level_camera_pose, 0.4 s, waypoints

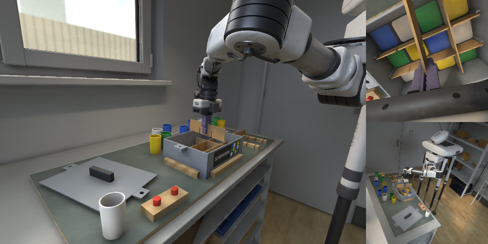R 97 186 682, 0 100 0, 78 0 62, 2. Base. Camera 315, 1 22 97, 100 -4 0
R524547420500600500578500562002 B500500500

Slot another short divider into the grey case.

R524557420500600500567500575000
